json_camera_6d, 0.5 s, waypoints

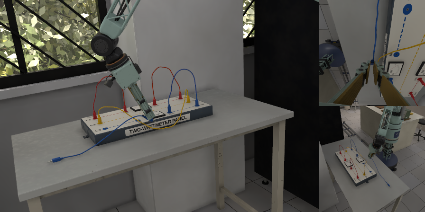R -44 29 1297, 46 78 43, -32 -31 90, 11. Camera 521, -9 -95 -30
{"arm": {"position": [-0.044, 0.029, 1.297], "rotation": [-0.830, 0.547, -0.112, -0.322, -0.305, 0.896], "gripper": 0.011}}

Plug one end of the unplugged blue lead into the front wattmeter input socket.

{"arm": {"position": [-0.062, -0.006, 1.334], "rotation": [-0.972, -0.006, -0.236, -0.222, -0.318, 0.922], "gripper": 0.000}}
